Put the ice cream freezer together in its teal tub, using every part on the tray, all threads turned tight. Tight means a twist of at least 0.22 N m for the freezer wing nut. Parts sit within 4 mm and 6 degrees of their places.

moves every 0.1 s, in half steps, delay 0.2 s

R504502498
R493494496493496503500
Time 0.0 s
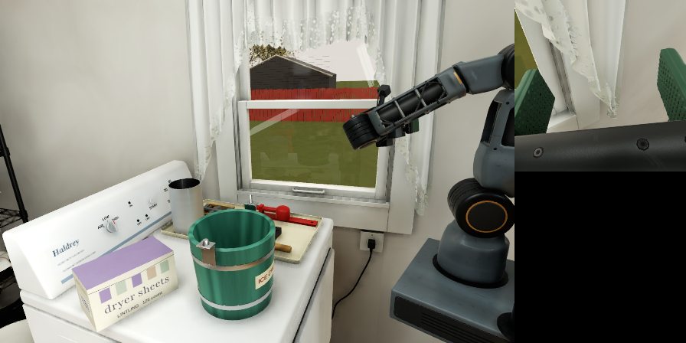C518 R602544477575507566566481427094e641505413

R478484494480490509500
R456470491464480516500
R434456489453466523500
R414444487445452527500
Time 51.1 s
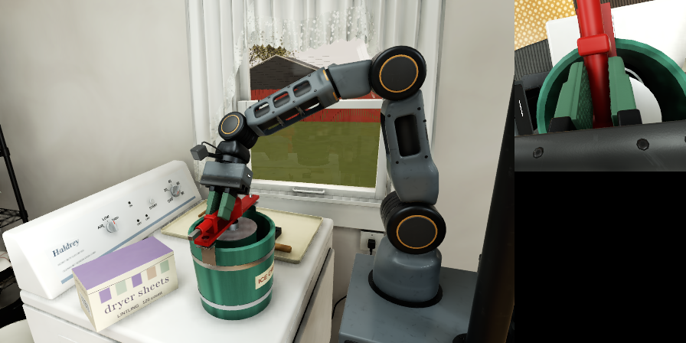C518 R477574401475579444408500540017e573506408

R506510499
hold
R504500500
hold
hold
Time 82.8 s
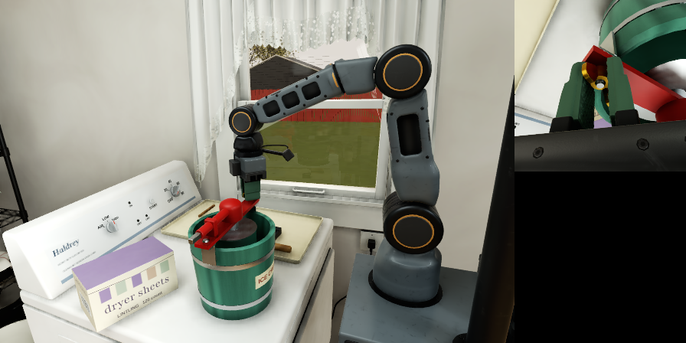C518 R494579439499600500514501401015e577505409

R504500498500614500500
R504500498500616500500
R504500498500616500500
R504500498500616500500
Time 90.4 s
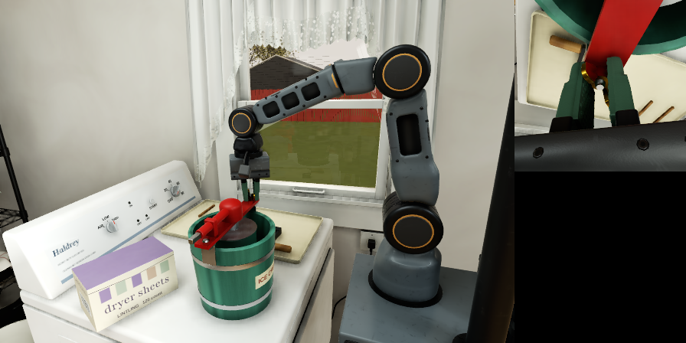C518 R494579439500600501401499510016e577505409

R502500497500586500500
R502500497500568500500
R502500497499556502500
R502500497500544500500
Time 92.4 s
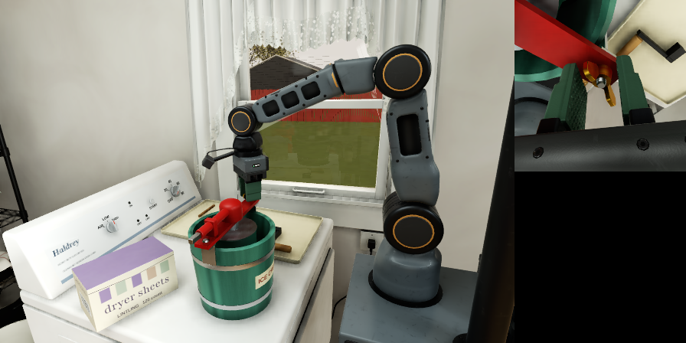C518 R494575439499600500461499592030e578505408

R524476526475482513500
R531488538467476519500
R535504550460472527500
R535520557458468533500
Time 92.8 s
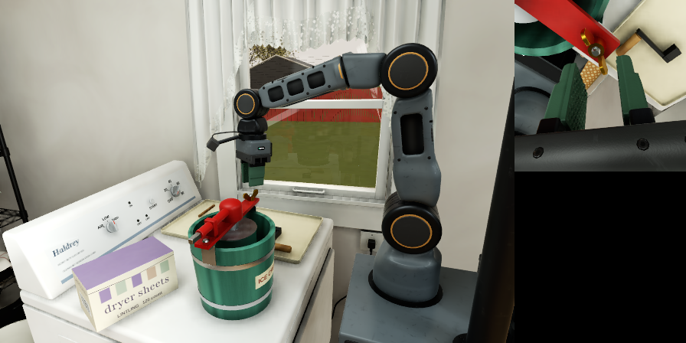C518 R497569443493599486452509587030e581505409

R535538562459464536500
R537554565460464541500
R535574569463468545500
R532592567464470546500
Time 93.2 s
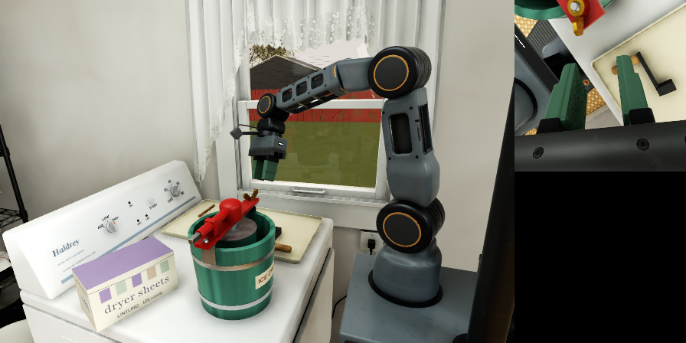C518 R505576458475583450426517565030e575507419

R525606558469474542500
R520612548475480536500
R513610529483486527500
R506600513490492520500
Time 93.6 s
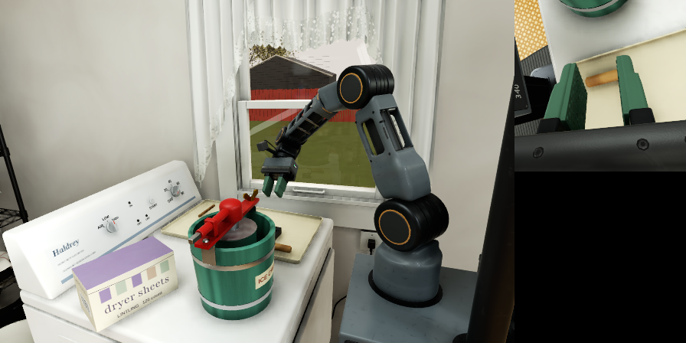C518 R510595470465561428413507548030e566519445

R502576501495496511500
R500548496
R502524497
hold
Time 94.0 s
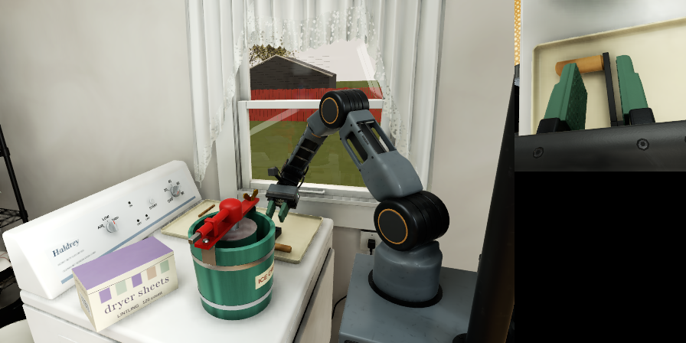C518 R511614473463550422410499543030e561529456

R504502498500500500500
hold
R502502497500500500494
R500516496
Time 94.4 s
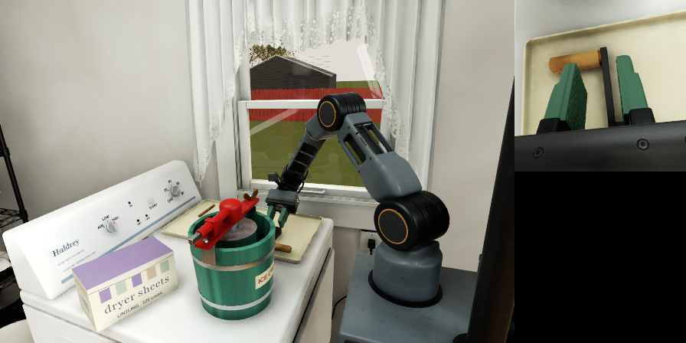C518 R511616473463550422410499543030e561530456

R500530493
R499540490
R497542489
R498534492
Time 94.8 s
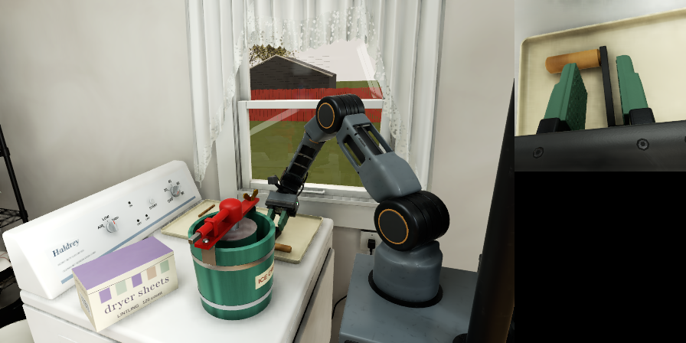C518 R510621472463550422410499543024e559532458

R500524496
R502512497
hold
hold
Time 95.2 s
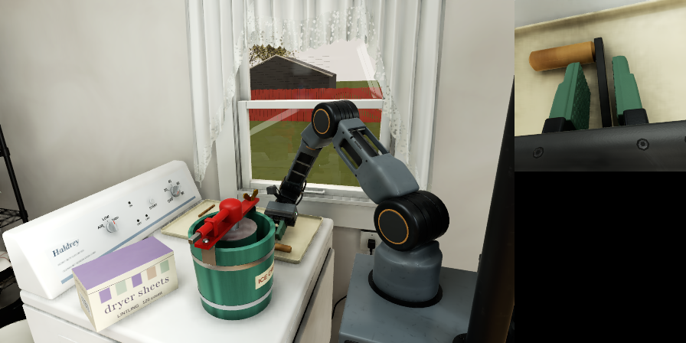C518 R509626470463550422410499543024e558535459

hold
R503500499500500500476
hold
hold
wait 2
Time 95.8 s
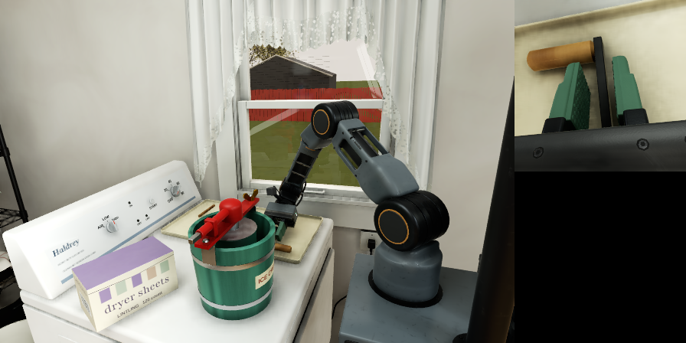C518 R509626470463550422410499543010e558535459

hold
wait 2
R504492498
R504476498
R497450498505496508500
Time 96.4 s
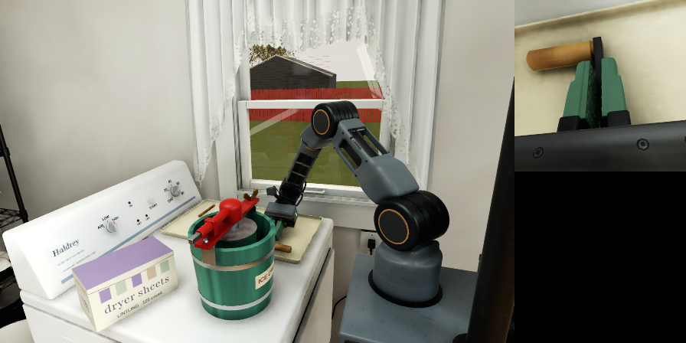C518 R509626470463550422410499543007e558534459

R489424495511488516500
R474406489522478530500
R459400482531468545500
R451406477536460553500
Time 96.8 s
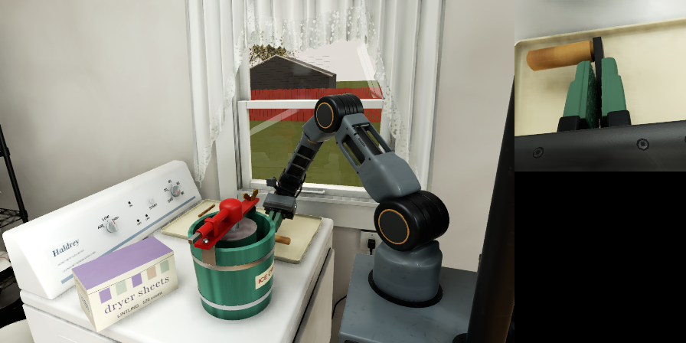C518 R507614470463552423408489537007e560526451

R449414476536456555500
R450424471535454554500
R451430469536454553500
R450434467537452551500
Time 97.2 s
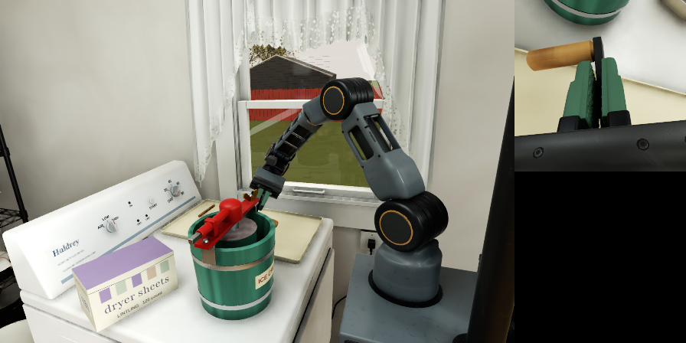C518 R494592464465559427417445495007e561518440

R452440461535450550500
R452444456533446549500
R453448454533446546500
R456456449532444543500
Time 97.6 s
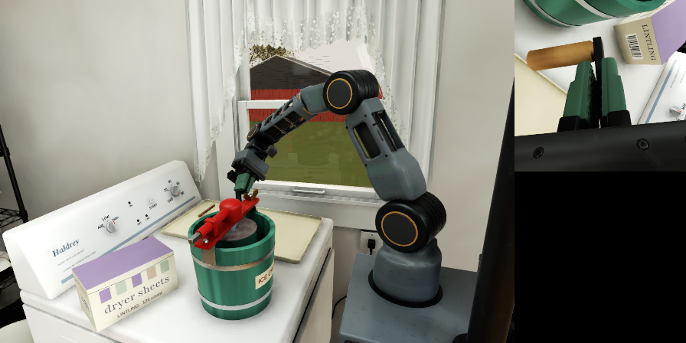C518 R484580457468565431447427456007e560515432

R459462444532442543500
R461468438530440542500
R464474433527436540500
R465482427525434536500
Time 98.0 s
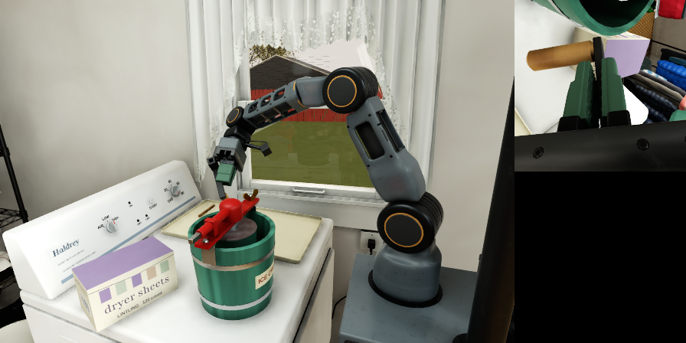C518 R473569444476573436504435424007e558513426

R467488423523434535500
R471494418519432533500
R474498416519430530500
R475504411515428528500
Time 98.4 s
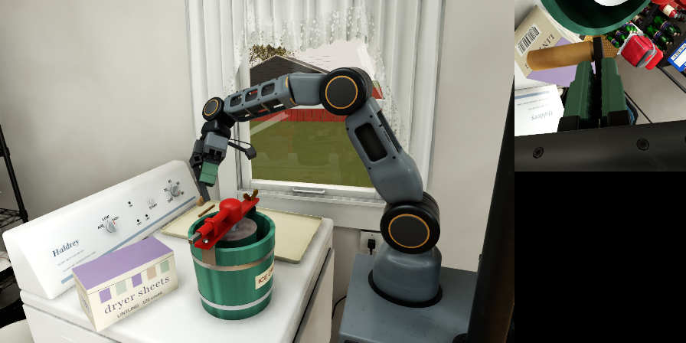C518 R465566430486579440551454427007e553514420

R477510408514426527500
R481516406510426525500
R485518403507426523500
R487524403505424519500
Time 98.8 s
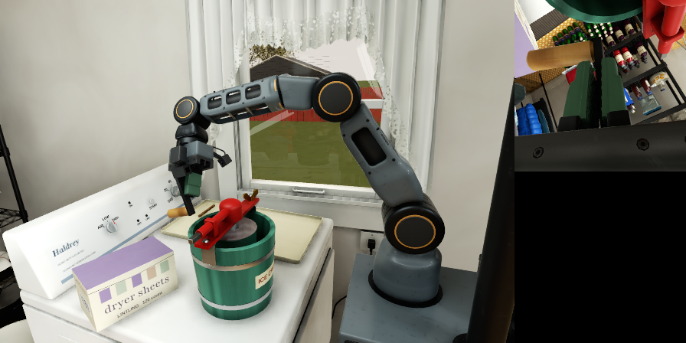C518 R459568411501584446590475463007e545517414

R492528403503422518500
R497534406500422514500
R501536411499422513500
R507542417495422511500
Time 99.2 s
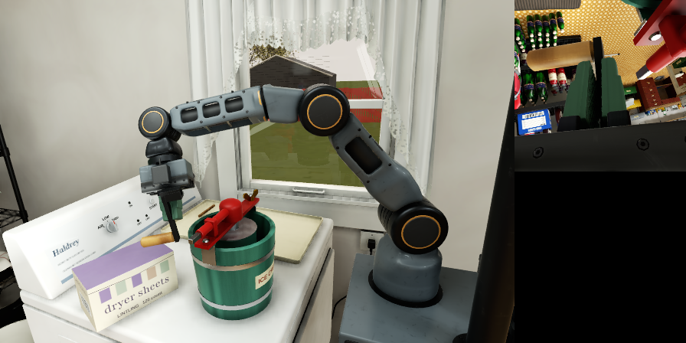C518 R456573390518588455598489519007e536524405

R515546427493422507500
R521546443492426505500
R525542459492436502500
R526536476493448500500
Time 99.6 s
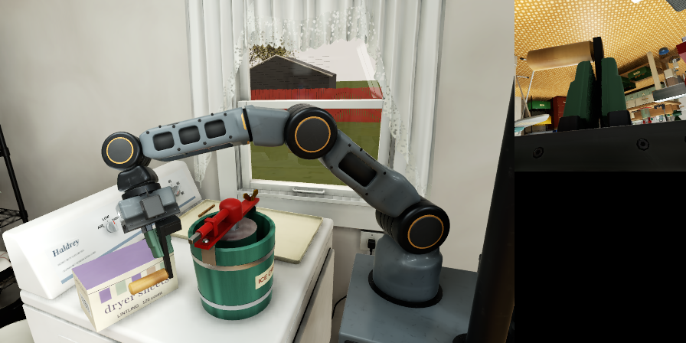C518 R457583372537588471566497575007e528533396

R525526494496464500500
R520514503496480500500
R514506504
R508502503500498500500
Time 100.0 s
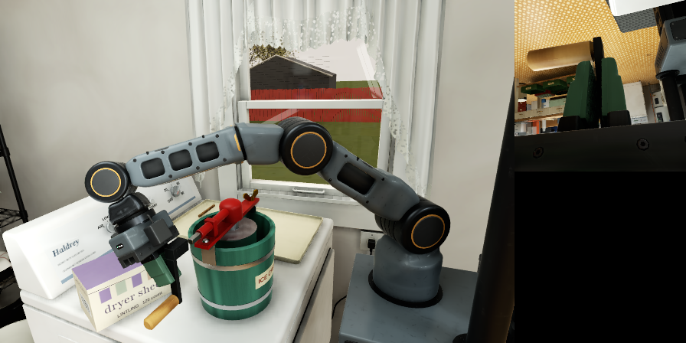C518 R460589369545587479542500591007e526535393

hold
hold
hold
R511500502
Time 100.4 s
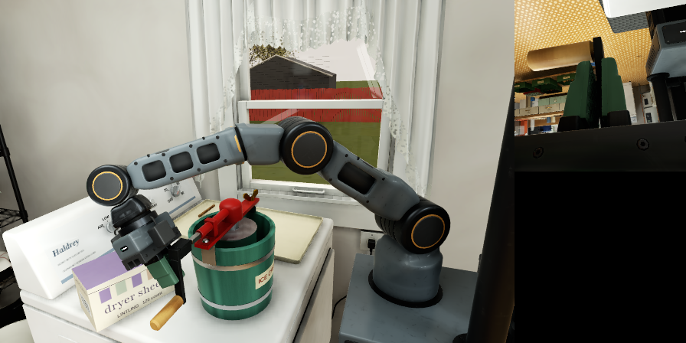C518 R461589370545587480540500591007e526535393

R511500505
R512500507
R511502509
R510502511
R511500512
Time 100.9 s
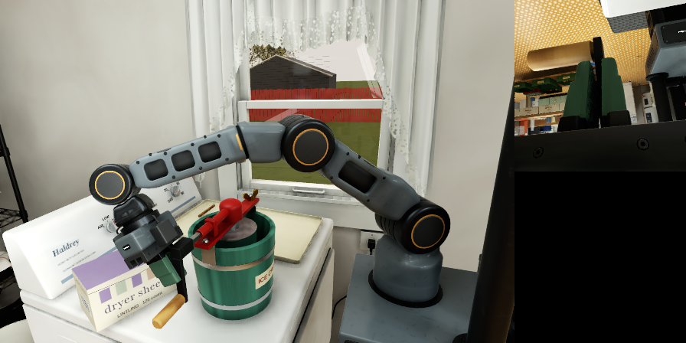C518 R462589371545587480540500591007e527533394

R511500509
R511500509
R510500511
R510500511
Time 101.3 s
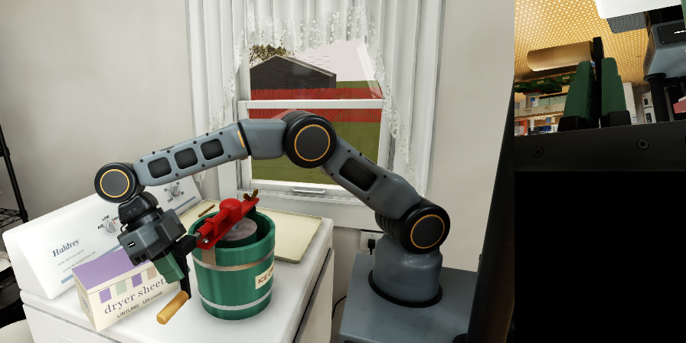C518 R463589373545587480541500591007e528532395

R511500509
R511500509
R510500511
R510500511
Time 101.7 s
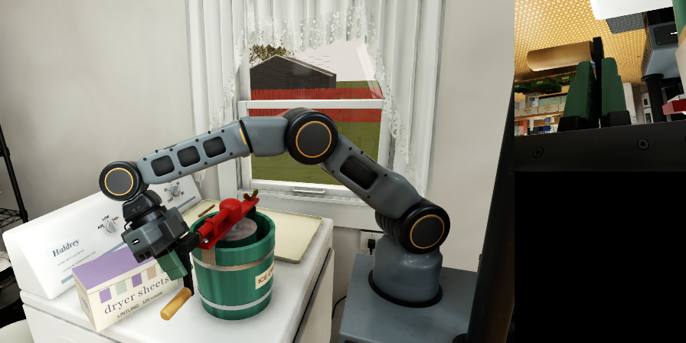C518 R464589375545587480540500591007e529531396

R511500509
R509500508
R509500505
hold
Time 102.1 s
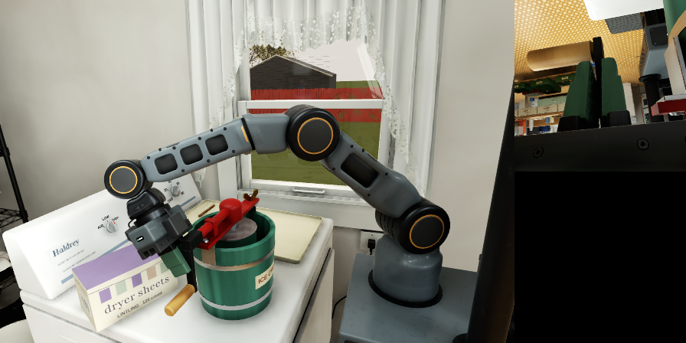C518 R465589378545587480541500591007e530530397

hold
R506500501499500502523
hold
hold
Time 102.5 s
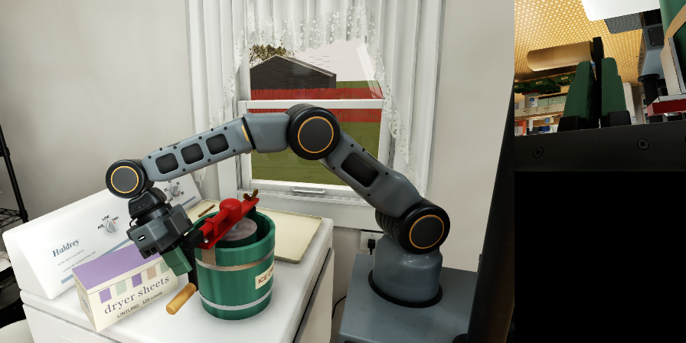C518 R465589378545587480541500591007e531529397

R507500500500500500500
hold
R506502499
hold
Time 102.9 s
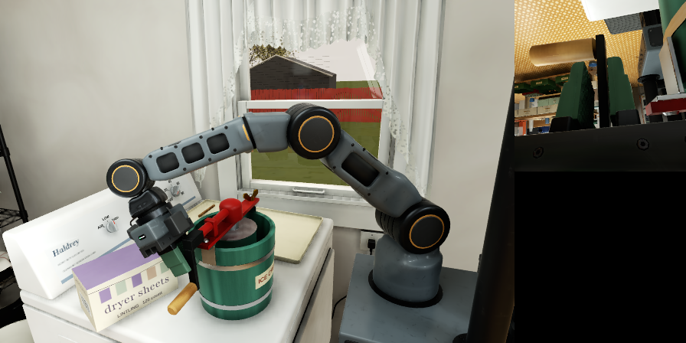C518 R465589378545587480541500591029e531529397

hold
R500496500
R490484505
R477468514500500507500
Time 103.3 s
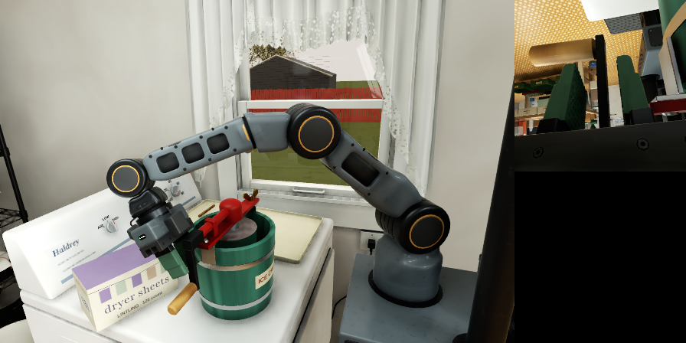C518 R464588379545587480541500591030e530529397

R469456523498500518500
R472444530499498532500
R484434533501496548500
R506426532507492561500
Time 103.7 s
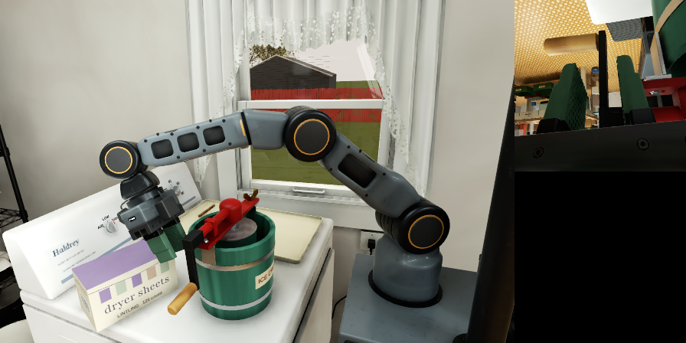C518 R457578384529593480539508592030e531529399

R531418529512490571500
R552414525517488574500
R569412522523488573500
R577412520528488572500
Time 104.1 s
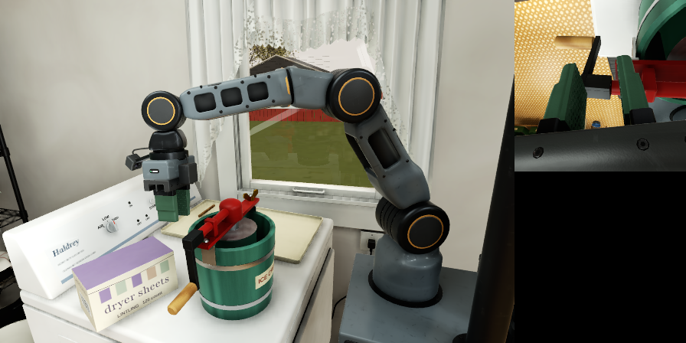C518 R462562390486598488527515595030e559510402

R578416515529490567500
R573424512528492557500
R554444508521496541500
R536466503515498526500
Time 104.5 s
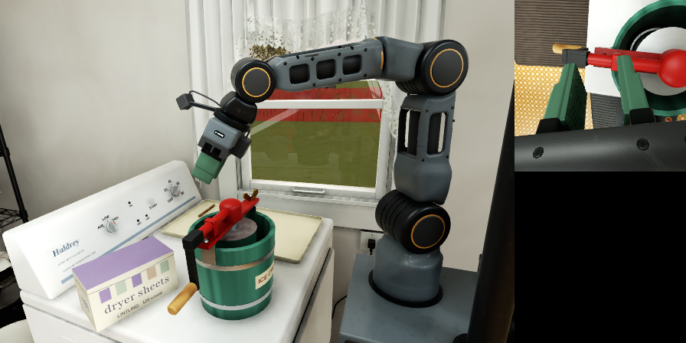C518 R479542394438578505513504599030e596505407

R517486499507498511500
R509496496
R505502496
hold
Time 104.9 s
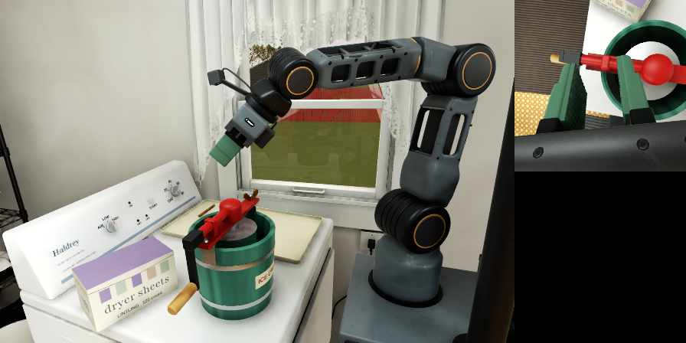C518 R482539395431572508512500599030e604507409

hold
hold
R503502495
hold
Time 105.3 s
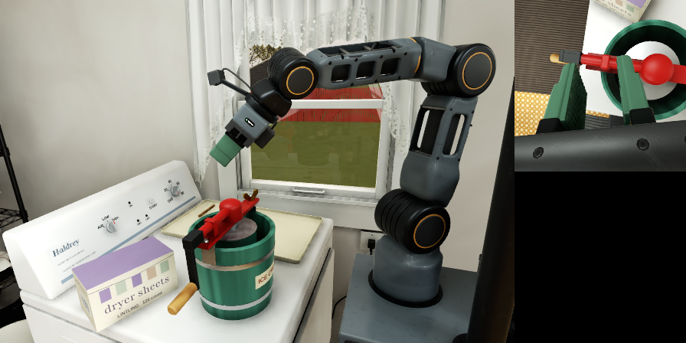C518 R482539395432573508512500599030e604507409

hold
hold
hold
hold
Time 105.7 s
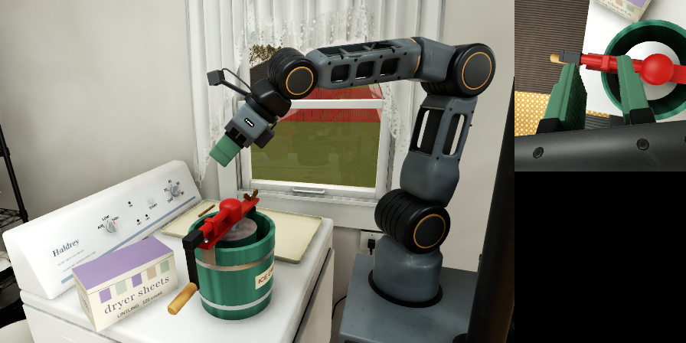C518 R482539395432573508512500599030e604507409

done
